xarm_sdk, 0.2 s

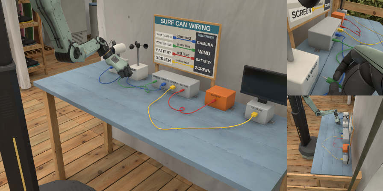R 575 264 839, 40 11 -91, 26 -97 0, 0, tips 24 41 130, 25 66 132, 8 55 75, -13 52 68. Base. Camera -137 -1259 1491, 43 80 -42, 88 -48 0
arm.set_servo_cartesian([575.1, 264.0, 838.9, -179.9, -24.6, 15.1])
arm.set_gripper_position(4)
arm.move_thumb(23.7, 40.5, 129.6)
arm.move_index(24.7, 65.7, 131.8)
arm.move_middle(8.3, 54.5, 75.3)
arm.move_ring(-13.4, 51.5, 67.7)
base.move(0.0, 0.0, 0.0)

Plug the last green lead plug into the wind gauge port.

arm.set_servo_cartesian([576.2, 265.9, 840.4, -180.0, -21.5, 16.7])
arm.set_gripper_position(0)
arm.move_thumb(25.5, 48.0, 125.6)
arm.move_index(25.8, 59.5, 128.7)
arm.move_middle(8.4, 54.6, 75.2)
arm.move_ring(-13.4, 51.6, 67.6)
